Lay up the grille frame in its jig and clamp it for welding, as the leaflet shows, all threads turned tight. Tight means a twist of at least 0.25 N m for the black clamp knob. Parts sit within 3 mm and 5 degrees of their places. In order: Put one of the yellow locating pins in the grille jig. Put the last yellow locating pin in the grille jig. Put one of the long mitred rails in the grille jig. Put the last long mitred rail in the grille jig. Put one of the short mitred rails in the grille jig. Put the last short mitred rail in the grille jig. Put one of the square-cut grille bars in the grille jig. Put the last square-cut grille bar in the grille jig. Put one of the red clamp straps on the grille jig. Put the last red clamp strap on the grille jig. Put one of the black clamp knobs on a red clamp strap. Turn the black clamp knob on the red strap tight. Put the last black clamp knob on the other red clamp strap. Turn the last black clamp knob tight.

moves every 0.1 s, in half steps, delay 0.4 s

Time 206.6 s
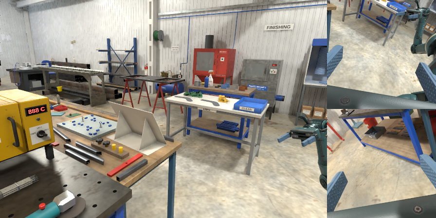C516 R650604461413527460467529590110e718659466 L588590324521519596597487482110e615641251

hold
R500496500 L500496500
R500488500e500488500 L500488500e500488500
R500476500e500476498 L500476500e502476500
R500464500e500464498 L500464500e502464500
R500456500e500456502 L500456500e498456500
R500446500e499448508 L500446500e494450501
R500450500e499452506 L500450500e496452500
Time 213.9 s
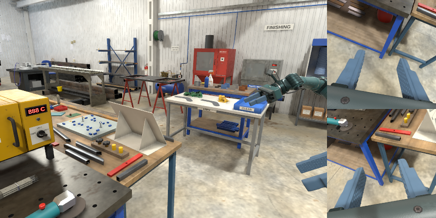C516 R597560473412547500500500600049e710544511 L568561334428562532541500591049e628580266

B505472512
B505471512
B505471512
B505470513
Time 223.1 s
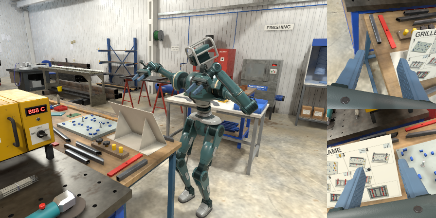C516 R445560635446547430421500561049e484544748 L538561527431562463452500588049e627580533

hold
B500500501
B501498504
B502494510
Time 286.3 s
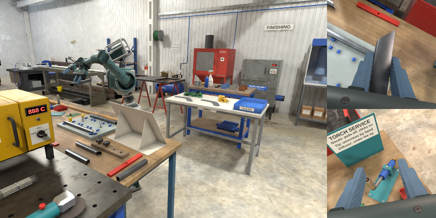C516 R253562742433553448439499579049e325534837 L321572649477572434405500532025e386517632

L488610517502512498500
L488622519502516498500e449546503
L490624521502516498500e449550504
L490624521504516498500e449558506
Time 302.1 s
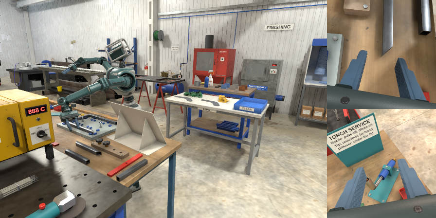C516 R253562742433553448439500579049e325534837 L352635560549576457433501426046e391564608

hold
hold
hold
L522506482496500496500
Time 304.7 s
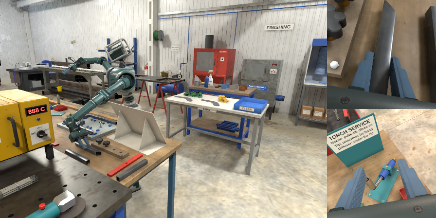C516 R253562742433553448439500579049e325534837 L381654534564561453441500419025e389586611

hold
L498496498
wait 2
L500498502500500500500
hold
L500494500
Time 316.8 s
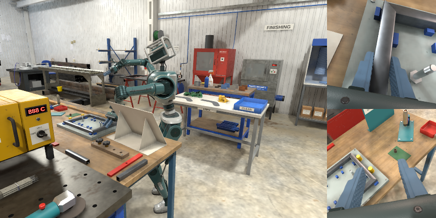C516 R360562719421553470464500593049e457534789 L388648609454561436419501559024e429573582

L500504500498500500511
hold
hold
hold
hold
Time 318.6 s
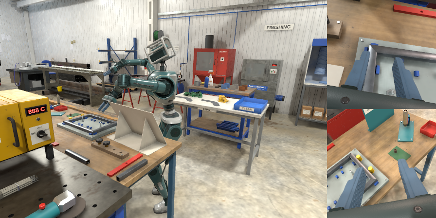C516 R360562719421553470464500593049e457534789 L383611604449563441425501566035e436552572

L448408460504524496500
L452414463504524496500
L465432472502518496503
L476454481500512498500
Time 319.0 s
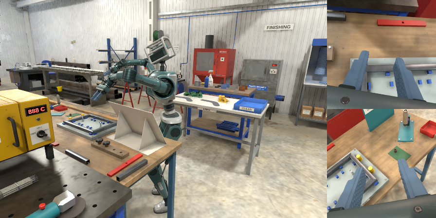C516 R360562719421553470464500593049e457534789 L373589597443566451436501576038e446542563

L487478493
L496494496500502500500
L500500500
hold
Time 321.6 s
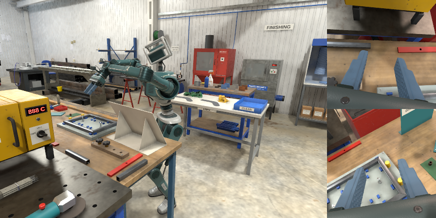C516 R348562679430553452443500582049e425534770 L381571554449569449430501571041e476538546

B510505571
B509505565
B509504558
B508503549
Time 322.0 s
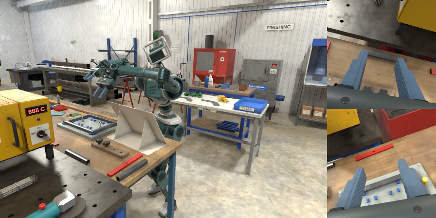C516 R346562634445553435424500565049e394534738 L411571522464569438414501551041e508538538

B506503539
B504502528
B502501517
hold
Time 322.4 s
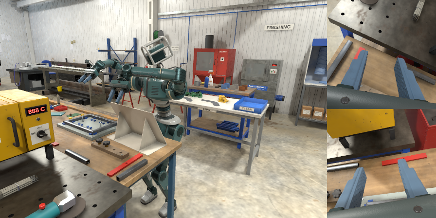C516 R352562601458553426413499549049e380534715 L438571504476569432406500533041e528538538

hold
hold
hold
hold
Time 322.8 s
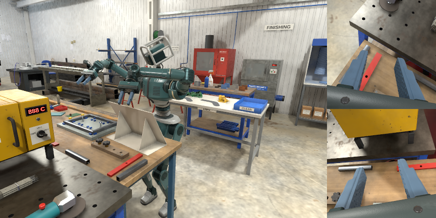C516 R356562589464553423409499542049e377534707 L449571498481570431404500526041e534538539

L501522488500504500500
L501546476502508500500
L502574460504512498500
L503590452504516498500
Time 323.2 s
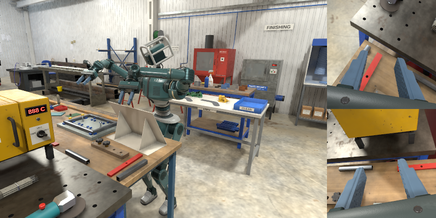C516 R356562590464553423409500542049e377534707 L448571498481569430404501526041e534538539

L504600448504516498500
L502602446504516500503e509546489
L502602446504518500500e505544490
L504602446504518498500e501544492
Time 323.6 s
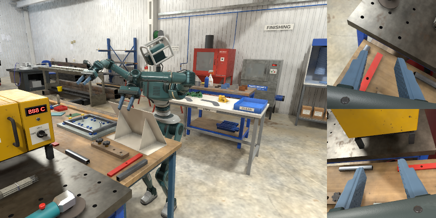C516 R356562590464553423409500542049e377534707 L449580494478571433405501531041e536543538

L504602446502518498500
L504600448502518498500
L503598450504518498500
L501590452504516498500
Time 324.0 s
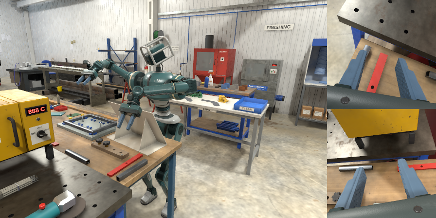C516 R356562590464553423409500542049e377534707 L449602482470573439410500543044e538553535

L500570462502512500500
L501546476500508500500
L501522488
hold
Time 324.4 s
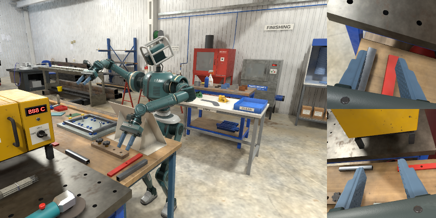C516 R356562590464553423409500542049e377534707 L450624471464576445417500555044e536564533

hold
hold
hold
hold
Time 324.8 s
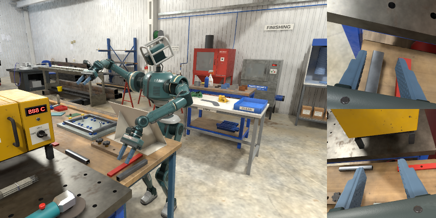C516 R356562590464553423409500542049e377534707 L450636465461577449420500560044e532571533

L514512518493500505500
L532526536485502508500
L545542549481502512500
L546554555480502516500
L534558542485502512500e560564519
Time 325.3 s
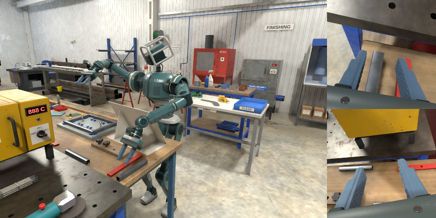C516 R356562590464553423409500542049e377534707 L450636465461576448420500560044e532571533

L516554518491500507500
L504544502
L500532500
L500518500
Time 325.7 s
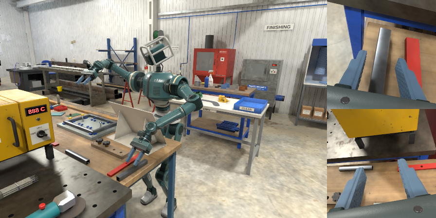C516 R356562590464553423409500542049e377534707 L460646477453564440421500562044e547576535

hold
hold
hold
hold
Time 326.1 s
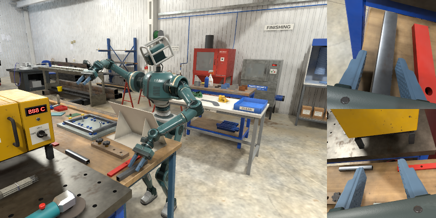C516 R356562590464553423409500542049e377534707 L461654478452562438421500562044e550585537

hold
L500498498
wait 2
L500500500500500500460
L500500500500500500460
L500500500500500500460
hold
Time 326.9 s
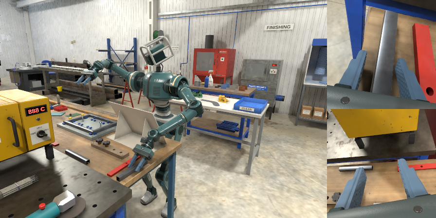C516 R356562590464553423409500542049e377534707 L460654478452562438421500562044e550586537

hold
hold
hold
hold
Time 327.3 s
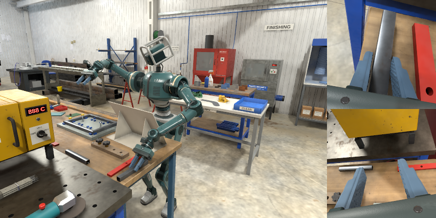C516 R356562590464553423409500542049e377534707 L460654478452562438421500562025e549586537

L500472500
L498440500
L490404497e511446493
L483386494e505438492
L464380484e485442490
L448388478e463450488
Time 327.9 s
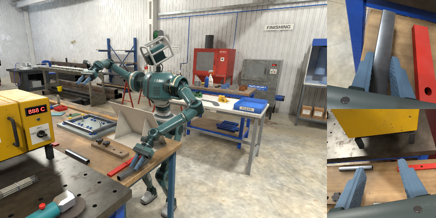C516 R356562589464553423409499542049e377534707 L461651477452562438421500561024e550585537

L434394481500498502500
L431396490500496502500
L440398520500492500500
L454400549500488500500e466450500
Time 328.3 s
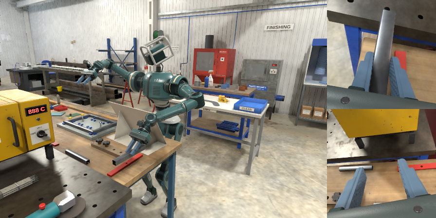C516 R356562590464553423409500542049e377534707 L455627475452562438421500561024e550573536

L468404573500484500500e474448503
L475410584502484498500
L480416590502484498500
L486416591502484500500
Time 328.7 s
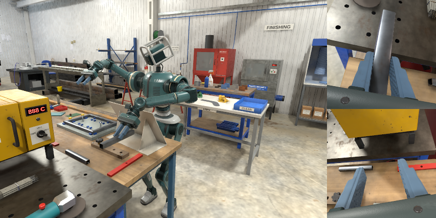C516 R356562589464553423409499542049e377534707 L442605476455562436418500558024e539564534

L490420593502484500500
L492428592502484498500
L494444574502488498500
L497462550502492500500
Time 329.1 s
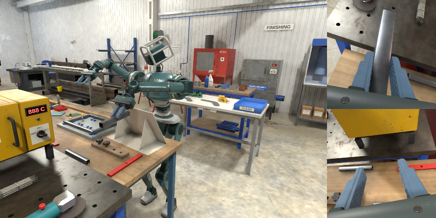C516 R356562589464553423409500542049e377534707 L437586494464563431412500547024e533553535

L499482524
hold
hold
hold
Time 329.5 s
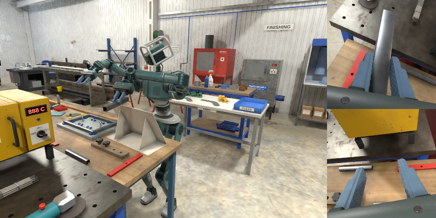C516 R356562590464553423409500542049e377534707 L435572511471564429407500538024e526544537

L500498500
B500500499
B498498492
B496494479
B493490464
B490487450
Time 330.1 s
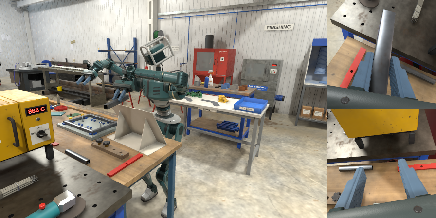C516 R356562590464553423409500542049e377534707 L435571513472564429407500537024e525543538

B487485439
B485483432
B484482429
B485482428
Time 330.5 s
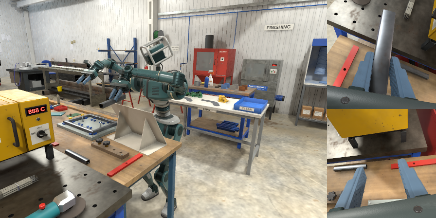C516 R352562600459553425412499548049e380534717 L426571519468565431409500542024e517543539

B486482431
B487484437
B489487447
B491490459
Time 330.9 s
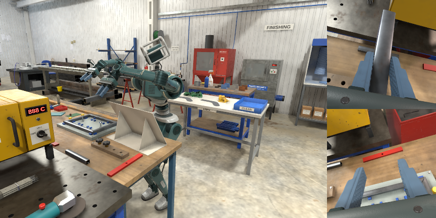C516 R342562639446553435423500564049e392534748 L399571544455565439419500559024e492543546

B495493474
B498497489
hold
hold
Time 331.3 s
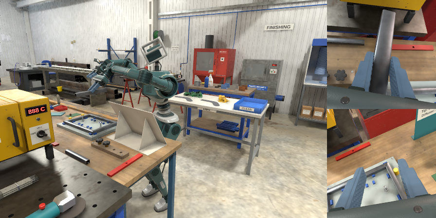C516 R340562678434553446437500577049e410534774 L378571574444564448432500573024e469543557

hold
hold
L496520520500496500500
L492546539500494500500
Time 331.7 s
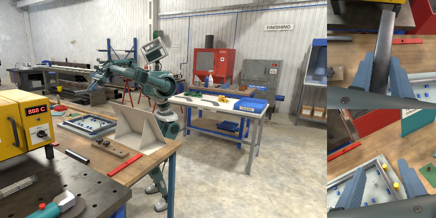C516 R340562687432553450440500580049e415534780 L373571582441564451436500577024e464543561

L485572561500490498500
L480588574500488498500
L479596580500486498500
L481598580500486498500
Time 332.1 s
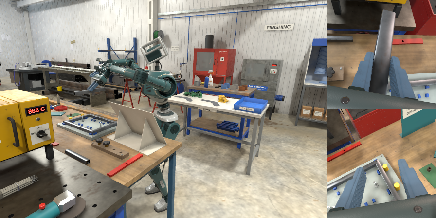C516 R341562687432553450440499580049e415534780 L373572583442565451435499576024e463543562

L481598580500488500500
L481598578502488500500
L482602574502488498500e449556577
L484604571500488498500e457560580
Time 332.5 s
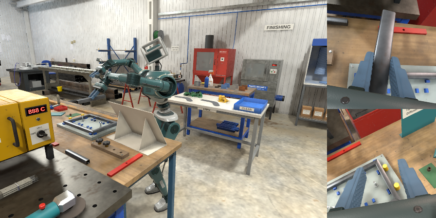C516 R340562687432553450441499580049e415534780 L369590598447565446429500570024e449550571

L487608561500490500500e468564575
L489606549500492500500e478566568
L493588531e489556547
L498560516e495536528
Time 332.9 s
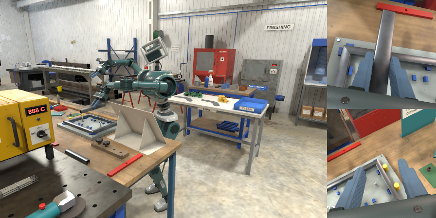C516 R340562687432553450441499580049e415534780 L365612614453566442422500563024e436561587

L502532504502500500500e499518508
hold
hold
hold
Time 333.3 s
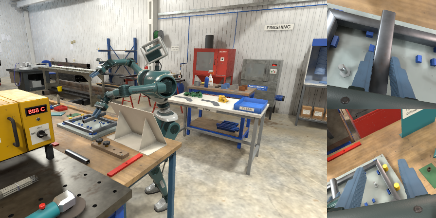C516 R340562687432553450440500580049e415534780 L363634626457566439418501558024e431575602

hold
hold
L502500502498500500500
L504500504
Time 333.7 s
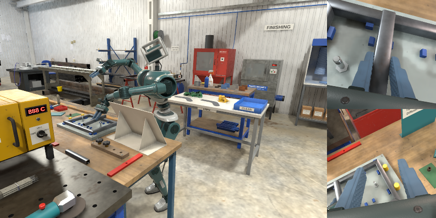C516 R340562687432553450440500580049e415534780 L363639626457567439418500558024e431577603

L506504505
L506506505
L504508502498502500500
L502508502
L500508500500500500500
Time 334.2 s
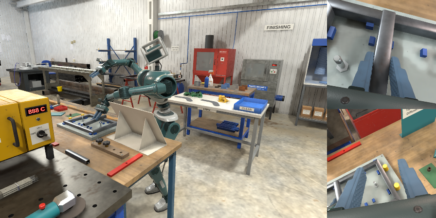C516 R340562687432553450440500580049e415534780 L363639626457567439418501558024e431578604

L496506496
L497506494
L497506494498500502500
L498504496496500504500
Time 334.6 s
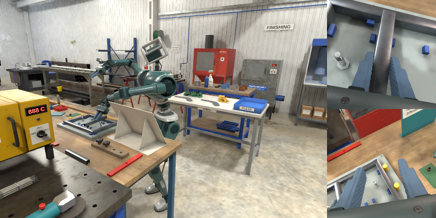C516 R340562687432553450440500580049e415534780 L364641627457566439419501559024e431579604

L500504500496500504500
L500504500496500504500
L500504500494500503500
L500506502
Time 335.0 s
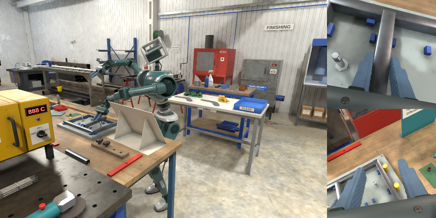C516 R340562687432553450440500580049e415534780 L363642626457566439419501558024e431580604

L502508502496500502500
L502510502498500502500
L502510500
L502508500
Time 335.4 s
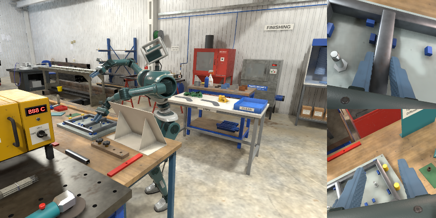C516 R340562687432553450440500580049e415534780 L363644626455562436419501558024e431581606

L500508500
L500510500
L502512500
L502508502
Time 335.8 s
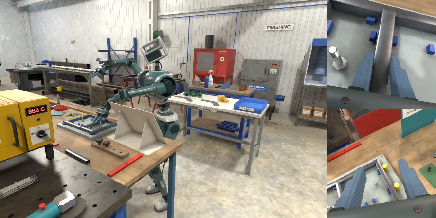C516 R340562687432553450440500580049e415534780 L363646626454561435419501558024e431582607

hold
hold
L502508500500500500511
L502506500
